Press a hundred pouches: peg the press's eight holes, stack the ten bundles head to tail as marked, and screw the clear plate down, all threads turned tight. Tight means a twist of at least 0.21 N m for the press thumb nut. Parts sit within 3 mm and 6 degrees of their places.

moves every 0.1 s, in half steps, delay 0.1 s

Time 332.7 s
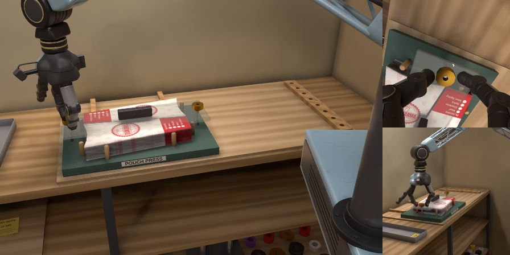C529 R423621479501600501438500579036t500469676i530625657m500528678r470624657e516502432

R500500498500402500500
R502498500500404500500
R502500500500404500500
R502500500500404500500
R500500498500404500500
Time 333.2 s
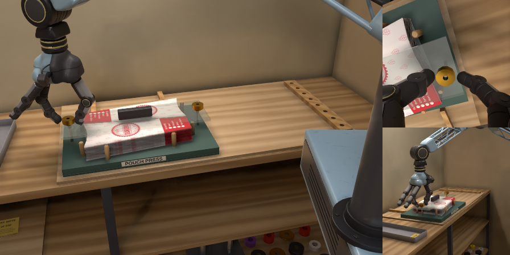C529 R423621479501600501400501505036t500469676i530625657m500528678r470625657e520504439

R500500500500404500500
R502500498498402500500
R502498498498402500500
R500500498500404500500e517518532
R500500500500404500500
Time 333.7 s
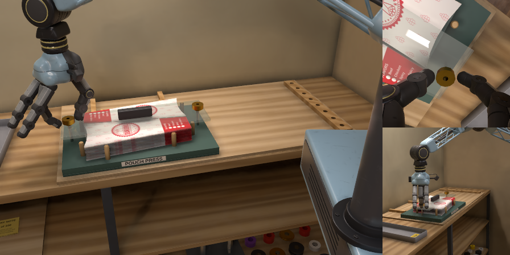C529 R423621479501600500430501428036t500469676i530625657m500528678r470625657e524507445

R502500500500404500500
R502500500500404500500
R502500498500406500500
R500498500500406500500
R500498500500406500500t500503500m500498500
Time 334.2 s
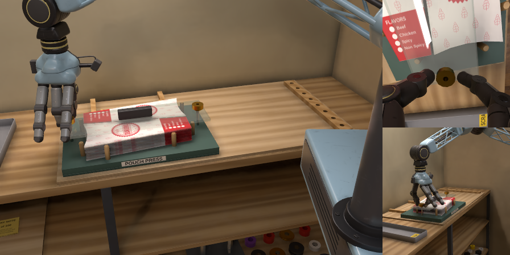C529 R423621479501600500507500400036t500469676i530625657m500528678r470625657e527511452

R502500500500408500500t500504500m500496500
R502500500500410500500t500504500
R500500500500436500500t500504500m500496500
Rt500501500m500499500r500499501
R502500500500524500500t500504499i500498502m500494499r500496504
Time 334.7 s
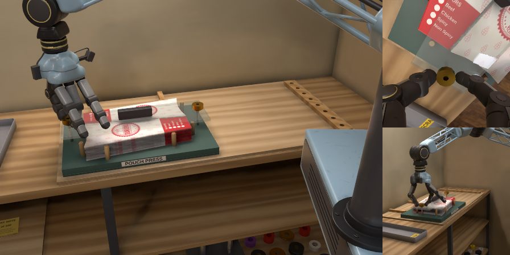C529 R423621479501600500573500432028t500473676i530625657m500525678r470625657e530515456

R502500500500566500500t500507498i500493506m500489497r500493506
R500500500500590500500t500508497i500491508m500488496r500493506
R500498500500594500500t500509497i500491507m500489496r500492506
R500498498500594500500i500492506r500492506
R500498498500594500500i500493505r500492506e493486483
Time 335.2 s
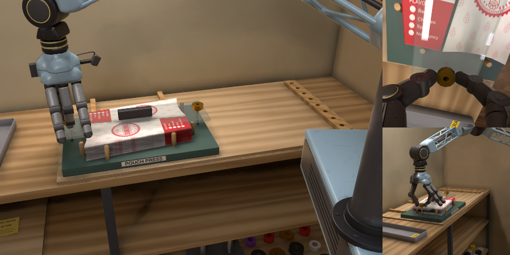C529 R423621479501600500531500405025t500474675i530616664m500522677r470617663e528512453

R498498500500594500500i500497502r500492505
R500498500500596500500i500499500m500489497r500492505
R500498500500598500500r500492505
R500498500500598500500r500492505
R500498500500596500500
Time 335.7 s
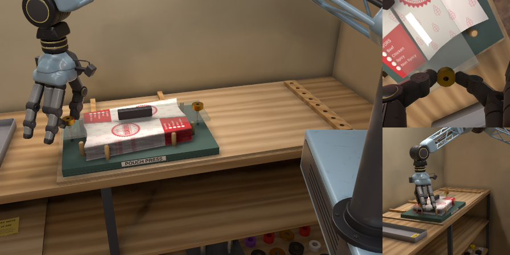C529 R423621479501600500451500413025t500474675i530604673m500522677r470606671e525508448

R500498500502596500500
R500498500502596500500
R500498502500598500500
R500498502500598500500
R500498502500596500500
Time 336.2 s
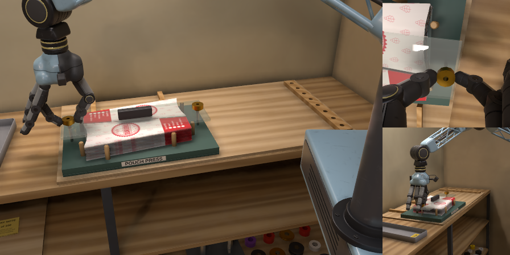C529 R423621479501600500402501479025t500474675i530602674m500522677r470600675e521505441

R500498500500596500500
R500500500500596500500
R500500500500598500500
R502498502500600500500
R502498502500600500500
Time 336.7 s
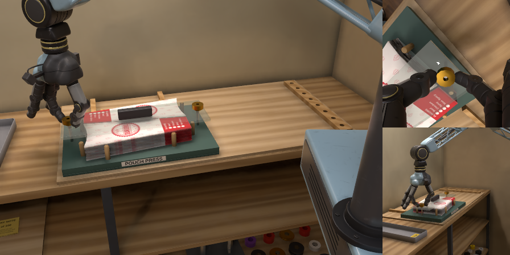C529 R423621479501600500420500559025t500474675i530602674m500522677r470600675e517502434

R502500500500600500500
R502498500500600500500
R502498500500602498500
R502500500500602498500
R502500500500600500500t500507498i500506497m500491497
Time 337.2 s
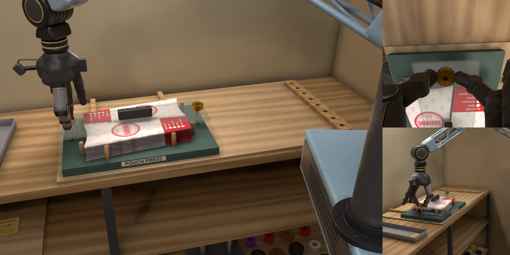C529 R423621479501600500494500600025t500474675i530602674m500522678r470600675e513501427

R502498500500600500500t500503499i500502499m500496499
R502498500500600500500t500499500i500499500m500501500
R500500500500584500500i500497502
R502500500500546500500t500499500m500501500
R502500500t500499500i500497502m500501500
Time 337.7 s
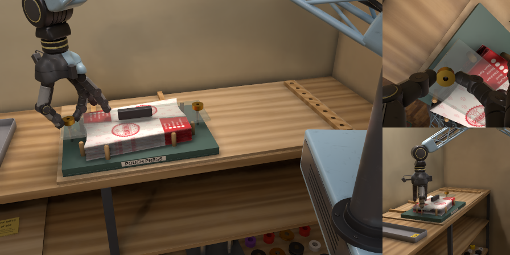C529 R423621479501600500571499570028t500472676i530602674m500524678r470600675e509502420

Rt500497500i500504498m500504500r500505497
Rt500496500
R500500500500500500500r500504498
Rt500499500i500508495r500507496
R500498500500496500500i500512492m500501500r500513491
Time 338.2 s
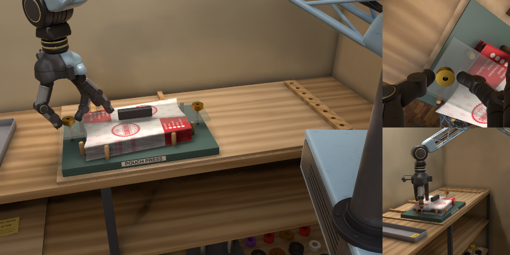C529 R423621479501600500575499566035t500469676i530604673m500528678r470604672e508502420

R502498498502464500500i500509494
R502498500502428500500i500512490r500511492
R502498500500406500500i500511491r500510492
R500498500500400500500
R500500500500400500500i500509492r500504496
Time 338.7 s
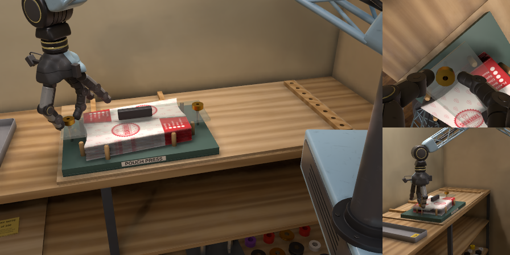C529 R423621479501600501543499590036t500469676i530616664m500528678r470620661e510501423

R500500498500398502500i500505496r500503497
R500500500498400500500r500504497
R500498500498400500500
R498498500500400500500
R500498500500400500500r500501499
